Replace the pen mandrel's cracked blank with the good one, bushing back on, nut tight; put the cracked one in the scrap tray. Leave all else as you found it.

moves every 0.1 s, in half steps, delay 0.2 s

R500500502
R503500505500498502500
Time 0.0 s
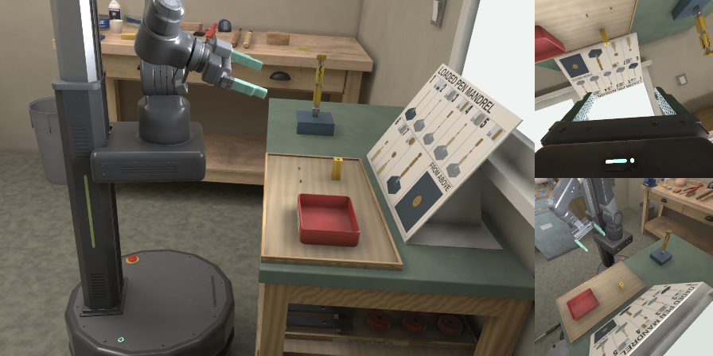C526 R503564505593533518490476596110e439475558

R506498511500496502496
R514498522501490506500
R523498532504484511492
R529498545505476517500
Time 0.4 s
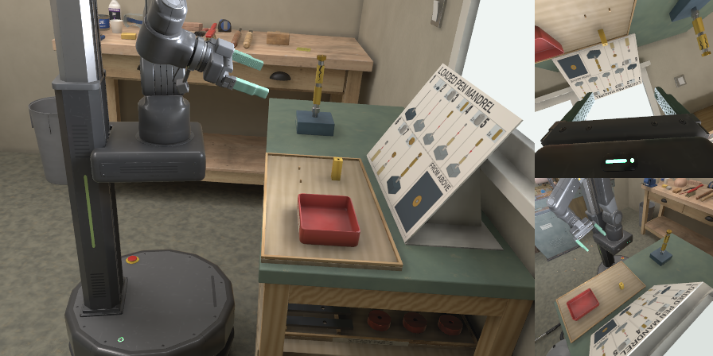C526 R504564507591535521487475596110e440475558

R536498558506470521494
R540498570505464527500
R542498577504462532494
R539498582501460535500
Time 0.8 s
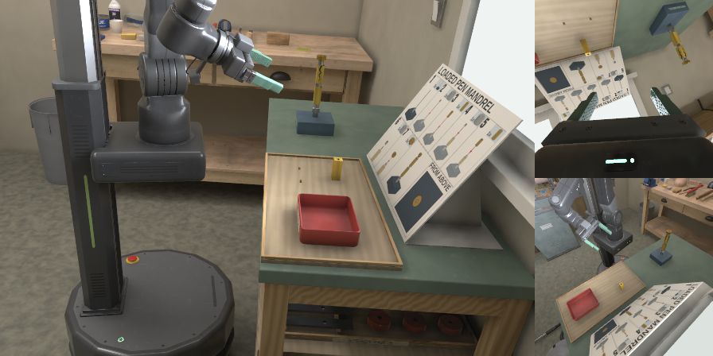C526 R512564518578547541472467590096e442475561

R536498580497460535494
R534496577491462536500
R531496575487464535494
R531496575484466532500
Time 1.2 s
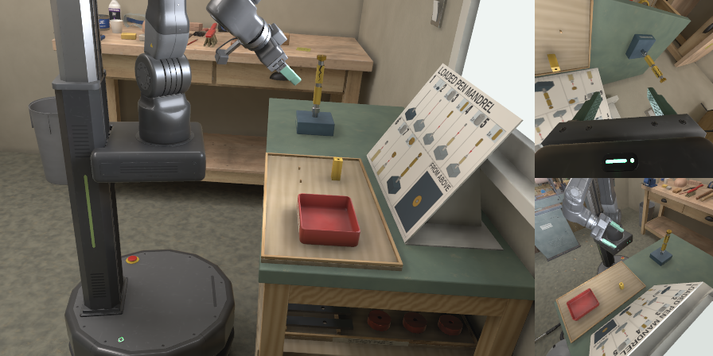C526 R520564535549565559457459581084e445475564

R531498573481468530494
R530498571477470527500
R530498569474472523494
R530498571471474520500
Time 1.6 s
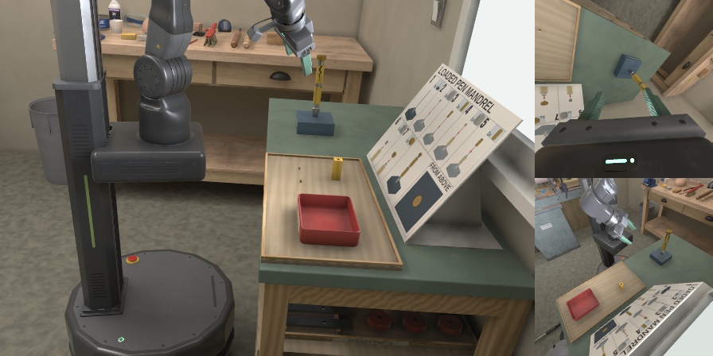C526 R527563550518581556448459575072e448475567

R533498573471476516494
R534498577468478512500
R534498579467480509494
R533494583468480502500
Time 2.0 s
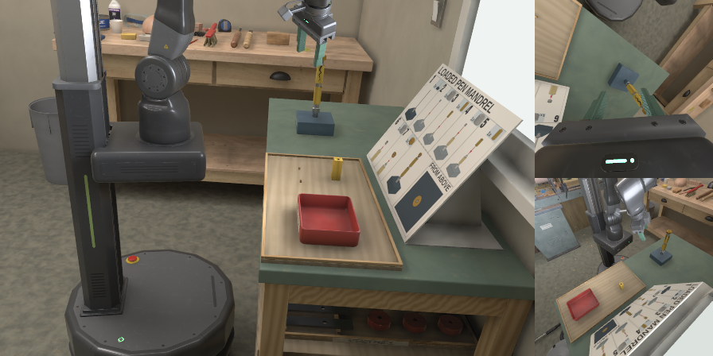C526 R534563566497592538439468573060e453475571

R532492588467482496495
R527490586470484494500
R522490579476486492500
R517490568480490492500
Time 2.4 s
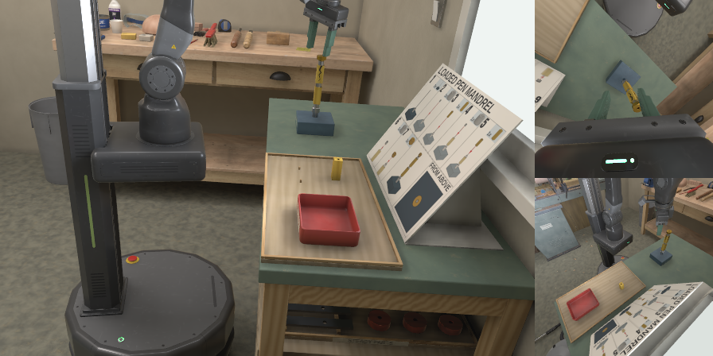C526 R542561586494599511429488569049e456476577

R513492557484492491497
R506494542490494492500
R503496526495496495500
R500496512
